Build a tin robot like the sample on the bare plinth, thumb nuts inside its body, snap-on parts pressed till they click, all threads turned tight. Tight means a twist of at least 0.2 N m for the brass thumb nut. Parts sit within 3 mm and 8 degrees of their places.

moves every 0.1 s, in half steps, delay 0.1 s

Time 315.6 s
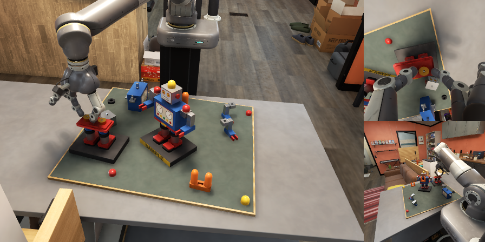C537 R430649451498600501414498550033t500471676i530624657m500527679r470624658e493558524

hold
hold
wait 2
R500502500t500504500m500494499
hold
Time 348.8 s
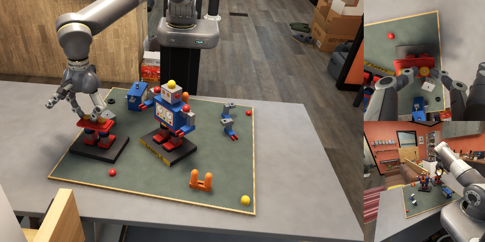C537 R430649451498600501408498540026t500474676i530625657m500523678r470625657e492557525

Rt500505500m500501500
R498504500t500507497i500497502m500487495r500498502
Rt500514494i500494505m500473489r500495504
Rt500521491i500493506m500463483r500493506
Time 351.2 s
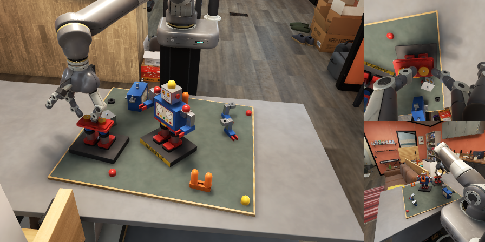C537 R430649451498600501408498539035t500469676i530624657m500528678r470625657e493557524

Rm500499500
R502500500t500499500
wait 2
R502502500t500504500m500495500
Rt500505500
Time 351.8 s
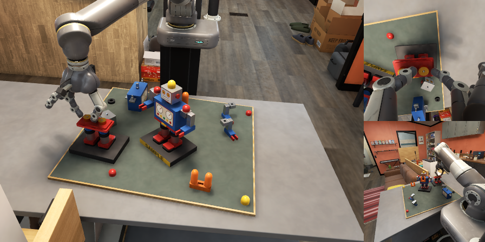C537 R430649451498600501408498539034t500470676i530624657m500527678r470625657e493557524

Rm500495500
R498502502t500505500m500495500
Rt500505500m500499500
Rt500505500
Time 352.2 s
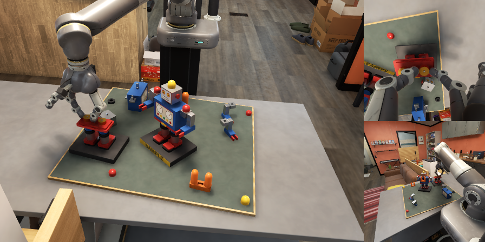C537 R430649451498600501408498539024t500474676i530624657m500522679r470625657e493557524

Rt500504499i500500501m500492497
Rt500511495i500497503m500478491r500496503
Rt500519492i500493506m500466484r500493506
R500502500t500521491i500493506m500465483r500492506
R500502500500502500500t500521491i500492506r500492506
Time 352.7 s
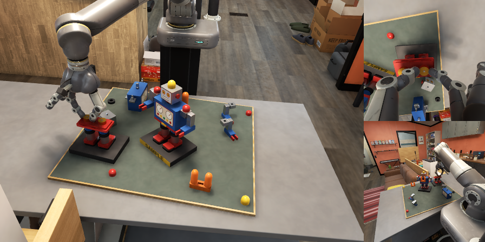C537 R430649451498600501408498539020t500477675i530622659m500520678r470621660e493557524

R500504500500518500500i500492506m500467484r500492506
R500506500500536500500i500492506r500492505
R500506500502544500500i500492505r500492505
R500506500502544500500i500492505r500492505
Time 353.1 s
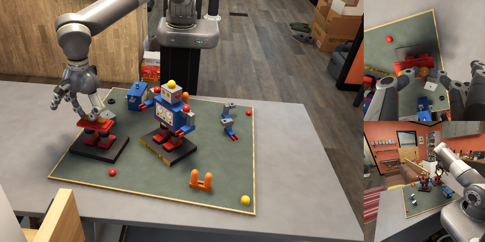C537 R430649451498600501414498551019t500477675i530612667m500519677r470612667e493558524

R502506500500528500500i500492505r500492505
Ri500492505m500469485r500492505
Rt500516494i500493504m500475489r500493503
Rt500507498i500497501m500482492r500497501
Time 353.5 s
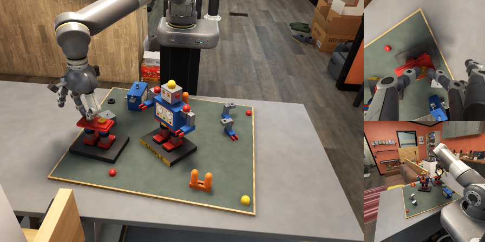C537 R429648451498600501427498568004t500485672i530603673m500512675r470602673e494559523

R504514497502494500500r500500499
R504508497502462500500t500502500i500507496m500489496r500508496
R504504497500434500500t500493503i500516490m500504501r500519489
R506506499500450500500t500487504i500516490m500513503r500518489
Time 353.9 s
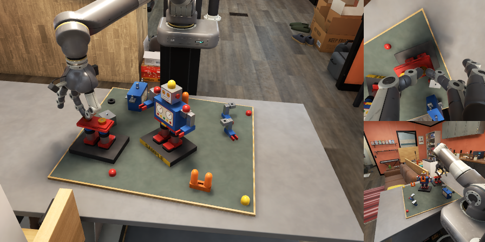C537 R429647451498600501419498559005t500484672i530601673m500513675r470600673e493558524

Rt500486504i500516489m500515503r500516489
R504510499t500483504i500512490m500514503r500511491
Rt500486503i500508493m500506501
Rt500495501m500501500
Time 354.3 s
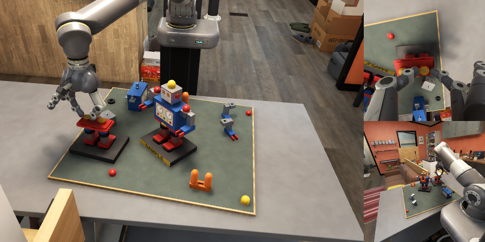C537 R430649451498600501408498540030t500473676i530620661m500526678r470621660e492557525

hold
Rt500498500
hold
Rt500498500
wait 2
R500502500t500504500m500495500
R500504500t500505500
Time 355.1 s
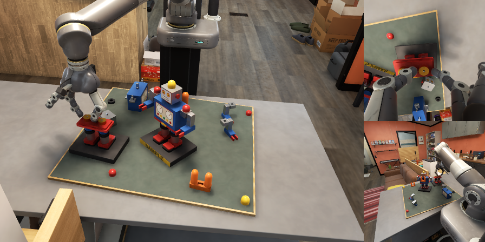C537 R430649451498600501408498540034t500470676i530624657m500527678r470624657e492557525

Rm500495500
Rt500505500m500494500
Rt500505500m500499500
Rt500505500
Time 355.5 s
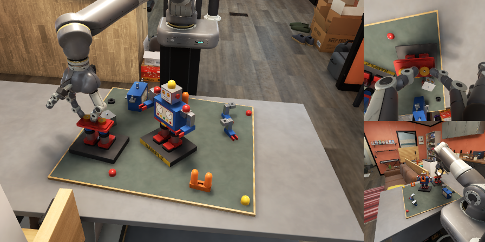C537 R430649451498600501408498540025t500474676i530624657m500523679r470624657e492557525

Rt500504499m500492497
Rt500511496i500496504m500478492r500496503
Rt500519492i500493506m500466485r500493506
Rt500521491i500493506m500464483r500493506
R500502500500502502500t500522491i500492506r500492506
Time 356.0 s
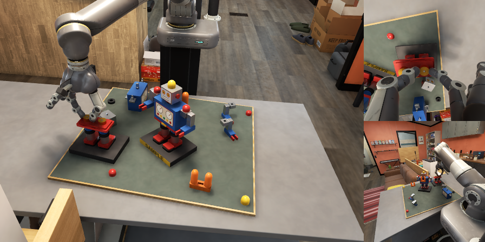C537 R430649451499600501408498540020t500477676i530621660m500521678r470621660e492557525

R500504500500518500500i500492506r500492506
R500506500500536500500i500492506r500492506
R500506500502544500500i500492505r500492505
R500506500502542500500t500521491i500492505r500492505
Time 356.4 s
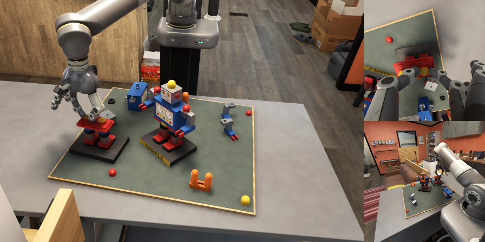C537 R430649451498600501415498553019t500478675i530612667m500519678r470612667e493558524

R500508500500526500500i500492505r500493504
R500510500500510500500t500519492i500492505m500469485r500493504
R502514500t500512495i500494503m500479491
Rt500509496i500498501m500479490
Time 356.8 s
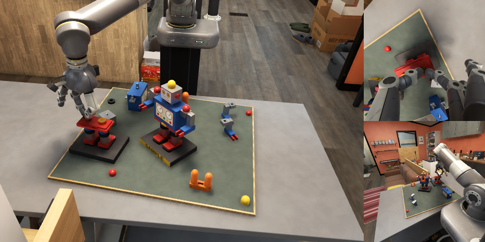C537 R429648451499600501427498569003t500485672i530603673m500512675r470603673e493559523

R504514497502494500500r500499500
R504510497502462500500t500504498i500507496m500487494r500506496
R504506497502432500500t500494502i500516490m500503500r500515490
R506506499500448500500t500487503i500516490m500513502r500523484
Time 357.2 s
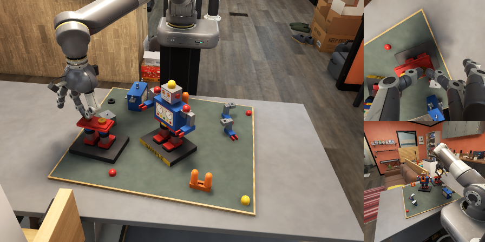C537 R429647451498600501420498560005t500485672i530601674m500512675r470601674e493558524

R504508499500480500500t500485504i500516489m500515503
Rt500483504i500512491m500515503
R500506500t500487503m500506501r500505496
Rt500496501i500504496m500501500r500502498
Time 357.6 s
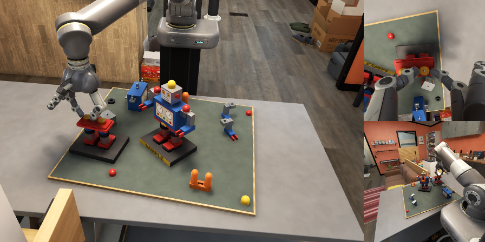C537 R430648451498600501408498540030t500473675i530621661m500526678r470623659e492557525

hold
Rt500500501
Rt500500501
Rt500499500
Rt500499500
hold
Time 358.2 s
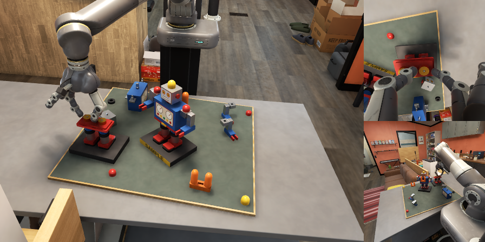C537 R430648451498600501408498540034t500471676i530624657m500528678r470624657e492557525

Rt500499500
hold
Rt500504500m500496500
R498502500t500505500m500495500
R498504500t500505500m500495500
Rt500505500m500495500
R498504502t500505500m500495500
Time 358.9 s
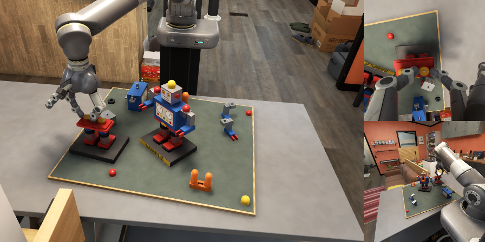C537 R430649451498600501408498540025t500474676i530624657m500523678r470624657e492557525

Rt500501500m500499500
Rt500509497i500497503m500487495r500497503
Rt500517493i500493506m500475489r500494505
Rt500523490i500493506m500467484r500493506
Ri500492506r500492506
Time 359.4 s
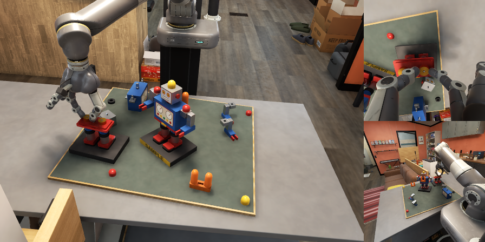C537 R430649451498600501408498540020t500477676i530620661m500520677r470621660e492557525

Rt500523491i500492506m500468485r500492506
Ri500492506r500492506
R498504500500502500500i500492505r500492505
R498506502500518500500t500522491i500492505r500492505
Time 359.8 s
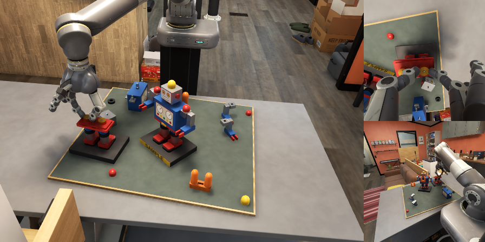C537 R430649451498600501408498540019t500477675i530611667m500520677r470612667e492557525

R498506502500536500500i500492505r500492505
R498506500500544500500i500492505r500492505
R500508502502542500500i500492504r500492504
R500508502502528500500i500495502r500493504
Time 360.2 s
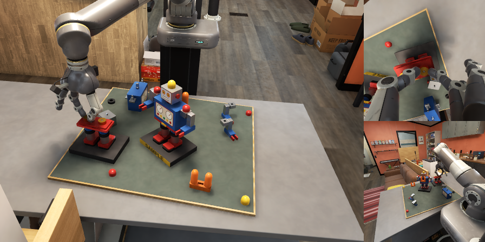C537 R430648451499600501422498562016t500479675i530602673m500518677r470602673e493558524

Rt500516493m500478490r500495502
Rt500510496i500498500r500498501
Ri500499500m500479490
R502514498500494500500t500511496r500501499
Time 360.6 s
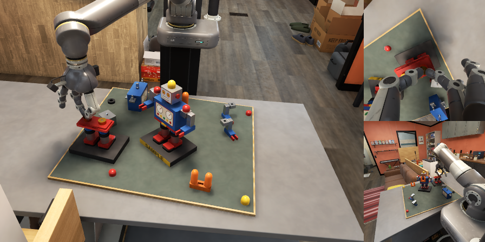C537 R429648451499600501427498568004t500486672i530597675m500513675r470596676e493559524

R502510498500462500500t500505498i500508496m500487494r500508496e502500500
R502506498502434500500t500494502i500516491m500502500r500519489
R504506499502448502500t500487503i500524485m500513503r500521487
R504510501t500485503i500517488m500515503r500516489
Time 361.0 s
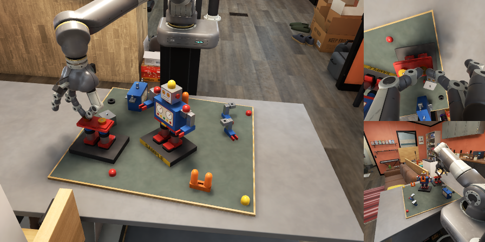C537 R429647451498600501410498543006t500484673i530607670m500514675r470608669e493558524

R504510501t500483504i500512491m500514503r500513490
Rt500483504i500507494m500506501
Rt500486503m500501500
Rt500496501
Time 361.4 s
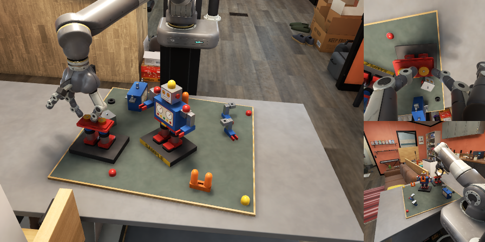C537 R430649451498600501408498540035t500470676i530623658m500528678r470625657e493557524

Rt500498501
hold
Rt500500501
hold
Rt500499500
Rt500500499
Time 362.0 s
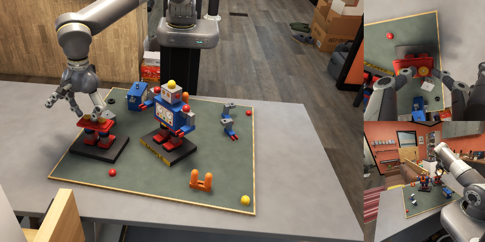C537 R430648451498600501408498540035t500470677i530624657m500528678r470625657e493557524

hold
Rt500505500m500496500
R500502500m500495500
R500504500m500495500
Rt500505500m500495500
Rt500506500m500495500
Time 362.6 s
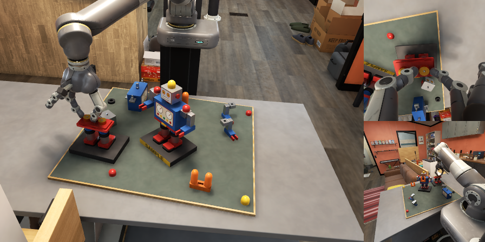C537 R430649451498600501408498539027t500473676i530624657m500523678r470625657e493557524

Rm500500499
Rt500504499i500500501m500494498
Rt500512495i500496504m500480492r500496503
Rt500519492i500493506m500468486r500492506
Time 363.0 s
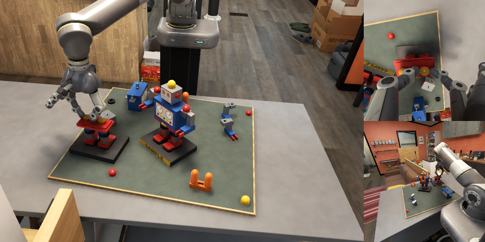C537 R430649451498600501408498539023t500476676i530625657m500523678r470625657e493557524

R498504500500500500500t500522490i500493506m500465483r500492506
Ri500492506m500466484r500492506
R498504502500502500500i500492506r500492506
R498506502502518500500i500492506r500492505
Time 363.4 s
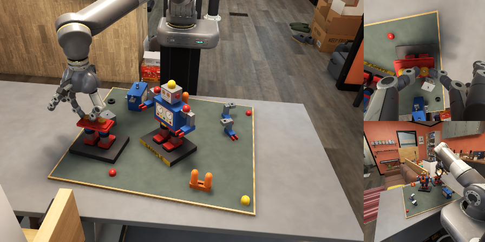C537 R430649451498600501408498540019t500478675i530616664m500520677r470615664e493557524

R498508502502536500500i500492505r500492505
R498508500500546500500i500492505r500492505
R498508502500544500500i500492505r500492505
R500508502500526500500i500492505r500492505
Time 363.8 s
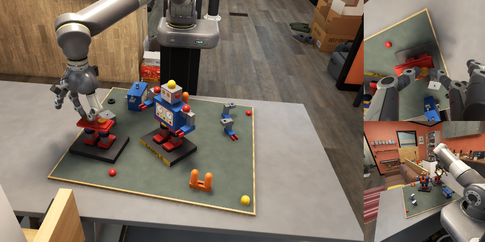C537 R430649451499600501422498562017t500479675i530606671m500519677r470606671e493559523

Rt500518493i500493504m500473488r500491504
Rt500509497i500497501m500481491r500495503
R504516497502502500500t500510496m500480490r500498501
Ri500499500m500478490
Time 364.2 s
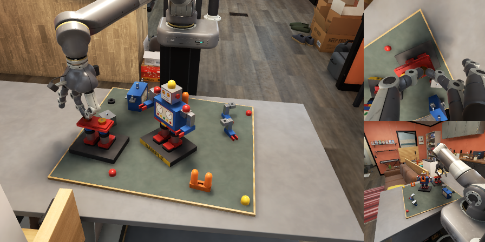C537 R429648451498600501427498568004t500486672i530599675m500513675r470597675e494559523

Rt500511496i500498501m500477489
R502514500i500498501
R502510500t500505498i500506497m500485493r500507496
R502506500t500494502i500517490m500501500r500517490
R504504499t500486504i500523485m500513503r500521487
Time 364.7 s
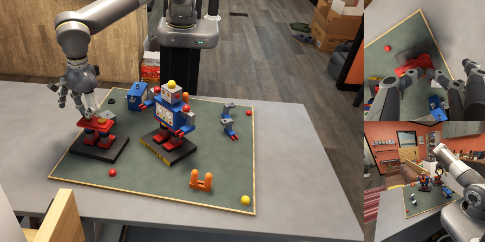C537 R429648451498600501427498568004t500486672i530601674m500513675r470600674e494559523

Rt500484504i500520485m500515503r500519487
R502506500t500482504m500516503r500513490
R500508498t500485503i500506495m500507501
R498502500t500496500m500501500
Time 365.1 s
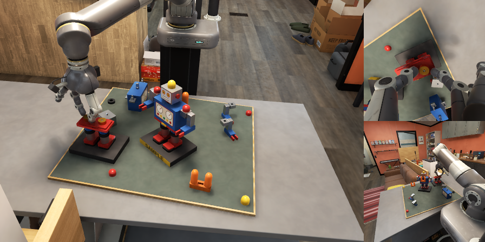C537 R430648451499600502427498568033t500471676i530623658m500527678r470623659e494559523

Rt500501500
R500500500
hold
hold
Rt500501500
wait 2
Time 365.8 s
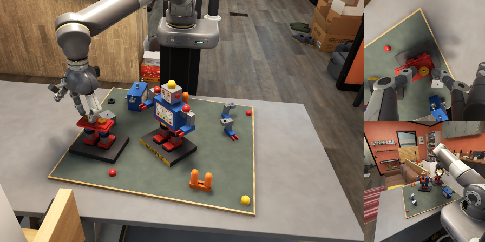C537 R430649451499600502427498568033t500471676i530625657m500527678r470625657e494559523

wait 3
R500502500
R500504502
R500504502
hold
hold
Rt500505500m500495500
hold
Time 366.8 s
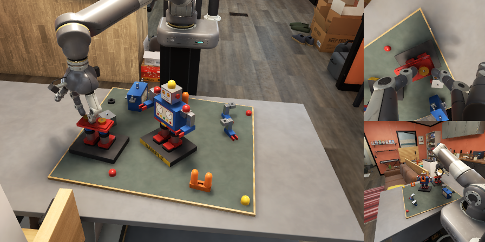C537 R430649451499600501427498568033t500471676i530625657m500527678r470625657e494559523

Rt500505500m500495500
Rt500505500m500495500
Rt500505500m500495500
Rt500505500m500495500
R498504500t500504498i500499501m500493497
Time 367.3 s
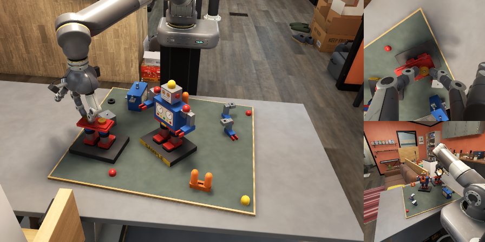C537 R430649451499600501427498568021t500476676i530625657m500521679r470625657e494559523

Rt500513495i500496504m500480492r500496503
Rt500520491i500493506m500469485r500493506
Rt500522491i500491507m500467484r500492506
Rt500522491i500490508m500467484r500492506
Ri500493505r500492506
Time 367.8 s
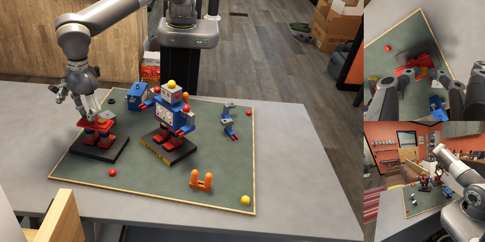C537 R430649451499600501427498568018t500478675i530617664m500519677r470619662e494559523

Rt500522491i500497502r500492505
Ri500498501r500492505
Ri500497502r500492505
Ri500496502r500492505
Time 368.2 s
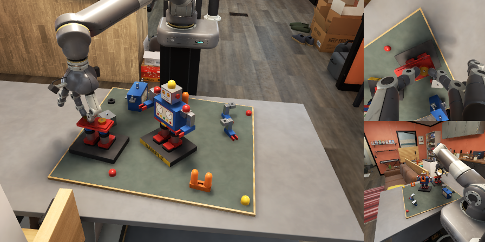C537 R430649451499600501427498568018t500478675i530609669m500519677r470608669e494559523

Ri500496503r500492505
hold
Ri500497501r500496502
Ri500502498
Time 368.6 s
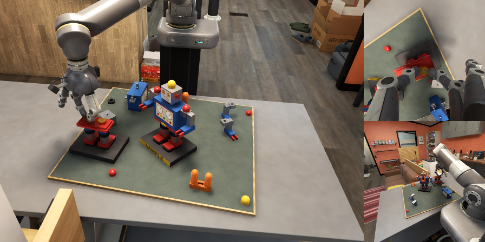C537 R430649451499600501427498568018t500478675i530606672m500519677r470600674e494559523

R498504500500506500500
R498504500500514500500r500498500
R498506500502516500500
Rr500498501
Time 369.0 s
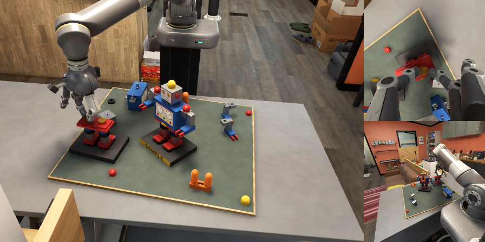C537 R430649451499600501430498572018t500478675i530601674m500519677r470597676e494560523

hold
hold
R498506500500510500500
R498506500500518500500
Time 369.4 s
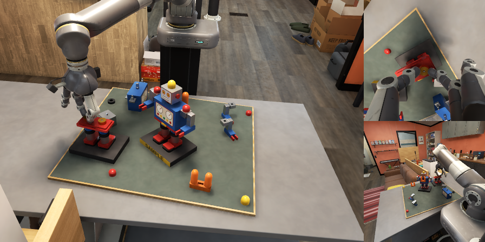C537 R430649451499600502433498574018t500478675i530601674m500519677r470595676e494560523

R498506500500514502500
hold
hold
R498506500500512500500
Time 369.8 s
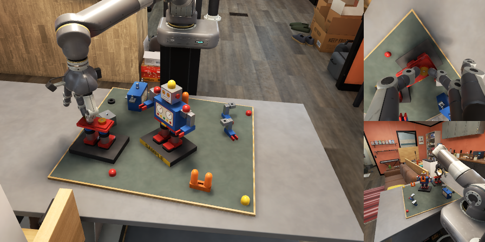C537 R430649451499600501439498579018t500478675i530601674m500519677r470595676e495561523

R498506500500520500500
R498506500502514500500
hold
hold
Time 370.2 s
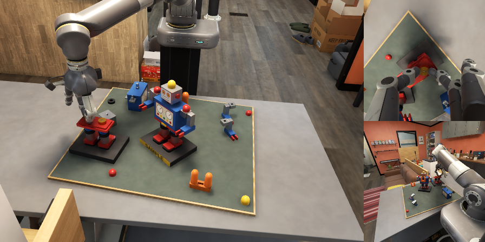C537 R430649451499600502446498584018t500478675i530601674m500519677r470595676e495561522

hold
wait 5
R498506500500512500500
R498506500500520500500
R498506500500514502500
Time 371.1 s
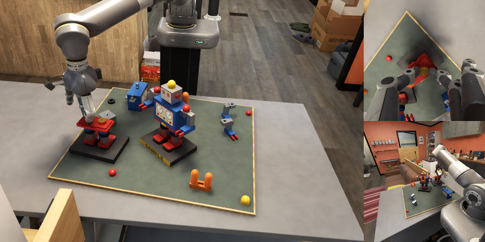C537 R430649451500600502451499587018t500478675i530601674m500519677r470595676e495561522

hold
R498504500502502500500
hold
R498506500500502500500
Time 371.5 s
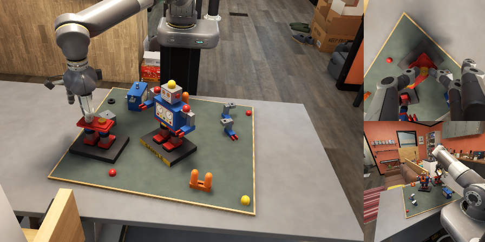C537 R430649451500600502454498589018t500478675i530601674m500519677r470595676e495562522

hold
hold
hold
hold
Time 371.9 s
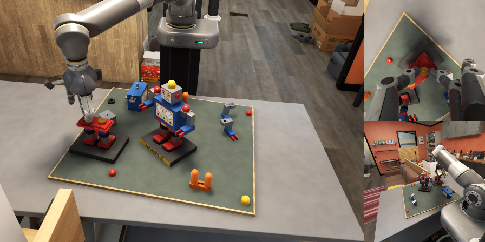C537 R430649451500600502455498589018t500478675i530601674m500519677r470595676e495562522

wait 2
R498506500500510500500
R498506500500518500500
R498504500502514502500
hold
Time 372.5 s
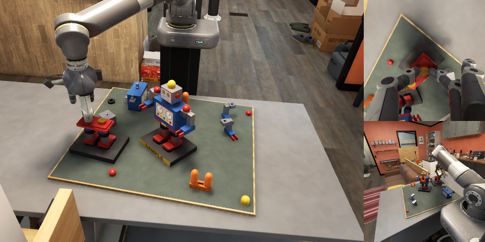C537 R430649451500600501461499592018t500478675i530601674m500519677r470595676e496562522

hold
R498506500500502500500
hold
hold
